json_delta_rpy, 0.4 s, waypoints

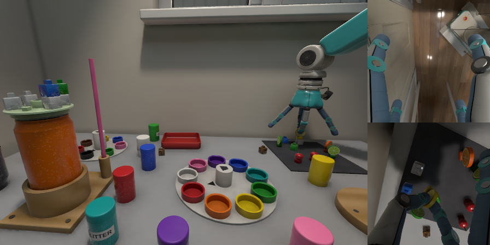R 275 -679 64, 0 -1 -100, -36 93 -1, 0, tips 0 -7 122, 85 0 117, 0 7 122, -85 0 117. L 389 266 340, 0 0 -100, 0 -100 0, 126, tips 0 73 123, 73 0 123, 0 -73 123, -73 0 123. Base. Head -42 16. Camera 147 -62 234, 71 -64 -28, -67 -74 0

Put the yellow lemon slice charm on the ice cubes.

{"right": {"position": {"x": 25.4, "y": 69.8, "z": 42.2}, "rotation": {"roll": 0.3, "pitch": 0.4, "yaw": -3.2}, "thumb": {"thumb_x": 0.0, "thumb_y": 20.0, "thumb_z": -14.2}, "index": {"index_x": -5.0, "index_y": 0.0, "index_z": 3.0}, "middle": {"middle_x": 0.0, "middle_y": -28.2, "middle_z": -23.2}, "ring": {"ring_x": -0.5, "ring_y": 0.0, "ring_z": -0.1}}, "left": {"position": {"x": 0.3, "y": 0.1, "z": -0.2}}, "base": {"forward": 0.1, "left": 0.0, "turn_left": 0.0}}
